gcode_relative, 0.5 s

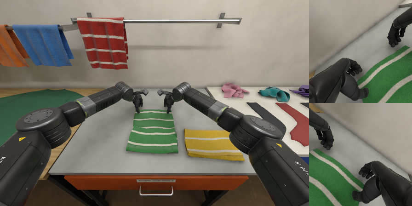R 717 -81 209, -1 13 -99, 99 12 0, 53, tips 15 13 124, 21 81 126, 4 80 125, -12 80 121, -28 81 109. L 719 98 209, -2 -13 -99, -99 12 0, 52, tips 15 -13 124, 21 -80 125, 4 -80 125, -13 -81 122, -27 -83 110. Base. Head 0 30. Camera 148 0 681, 80 0 -60, 0 -100 0

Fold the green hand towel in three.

T1 G91 G1 X3.2 Y0.3 Z-20.7 A0.0 B0.2 C0.0 S36.9
T1 M100 (thumb) 0.2 6.9 -0.8
T1 M100 (index) -0.1 -5.7 -0.6
T1 M100 (middle) 0.0 -3.9 -0.5
T1 M100 (ring) 0.0 -1.9 0.0
T2 G91 G1 X2.3 Y-0.7 Z-21.6 A0.0 B0.0 C0.0 S37.0
T2 M100 (thumb) 0.5 -7.0 -0.8
T2 M100 (index) -0.1 5.3 -0.1
T2 M100 (middle) 0.0 2.9 0.0
T2 M100 (ring) 0.0 1.9 0.0
T2 M100 (little) -0.2 2.8 0.1
